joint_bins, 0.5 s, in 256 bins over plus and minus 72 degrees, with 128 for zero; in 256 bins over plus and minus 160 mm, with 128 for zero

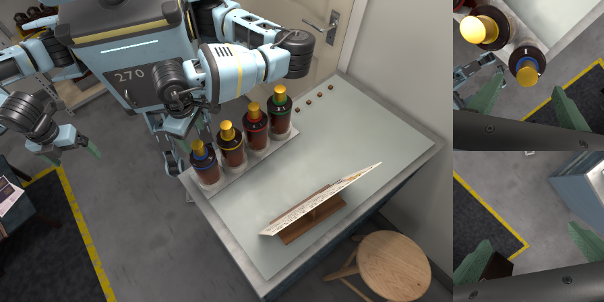R joints 124 47 -99 118 -72 90 -110, 379 -197 285, 0 0 -100, 0 100 0, 110. L joints 107 37 -78 114 101 -102 -42, 385 143 289, 1 0 -100, 86 -51 1, 70. Torso joints 506. Base. Camera 832 263 910, -53 -5 -85, 13 98 -14

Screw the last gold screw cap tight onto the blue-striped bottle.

128 128 128 128 128 128 128 255 140 127 125 123 137 127 126 162 128 128 128 128
